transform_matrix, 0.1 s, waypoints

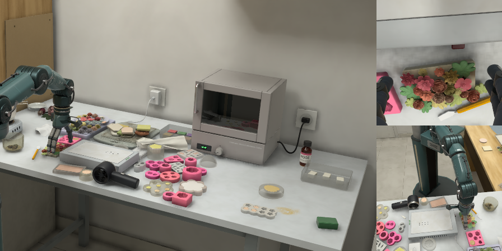R 516 -374 36, 2 3 -100, -69 72 1, 105, tips 0 -60 122, 10 59 123, -10 59 123. Camera -1443 -41 818, 87 -38 -33, -38 -92 7
matrix: -0.720 -0.693 0.021 0.516 -0.693 0.720 0.028 -0.374 -0.035 0.006 -0.999 0.036; gripper: 0.105; thumb: 0.000 -0.060 0.122; index: 0.010 0.059 0.123; middle: -0.010 0.059 0.123

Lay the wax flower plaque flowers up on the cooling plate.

matrix: -0.721 -0.693 0.024 0.516 -0.693 0.721 0.024 -0.374 -0.034 0.000 -0.999 0.022; gripper: 0.104
